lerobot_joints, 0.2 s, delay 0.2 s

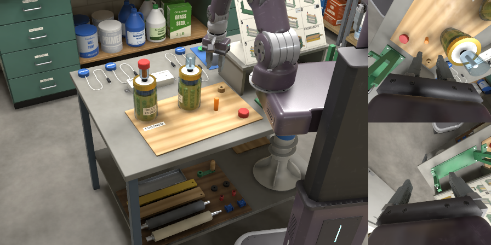R joints 17 19 9 112 0 41 -17, 403 -293 1142, 0 0 -100, 0 100 0, 94. L joints 12 39 25 94 5 21 -52, 455 263 979, 4 -2 -100, 58 82 0, 38. Torso joints 852. Base. Camera -970 608 1879, 77 -12 -63, -15 -99 2
{"right_j1.pos": 16.8, "right_j2.pos": 18.6, "right_j3.pos": 9.2, "right_j4.pos": 111.7, "right_j5.pos": -0.1, "right_j6.pos": 40.5, "right_j7.pos": -16.8, "right_grip.pos": 100, "left_j1.pos": 11.8, "left_j2.pos": 38.6, "left_j3.pos": 24.9, "left_j4.pos": 93.8, "left_j5.pos": 5.0, "left_j6.pos": 21.0, "left_j7.pos": -51.6, "left_grip.pos": 40, "t1.pos": 851.7, "forward.pos": 0.0, "left.pos": 0.0, "turn_left.pos": 0.0}

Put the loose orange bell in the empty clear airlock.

{"right_j1.pos": 16.9, "right_j2.pos": 18.4, "right_j3.pos": 9.2, "right_j4.pos": 111.9, "right_j5.pos": 0.0, "right_j6.pos": 40.5, "right_j7.pos": -16.9, "right_grip.pos": 100, "left_j1.pos": 8.7, "left_j2.pos": 53.8, "left_j3.pos": 26.8, "left_j4.pos": 84.0, "left_j5.pos": 1.5, "left_j6.pos": 15.0, "left_j7.pos": -38.2, "left_grip.pos": 40, "t1.pos": 851.8, "forward.pos": -0.1, "left.pos": 0.1, "turn_left.pos": 0.0}
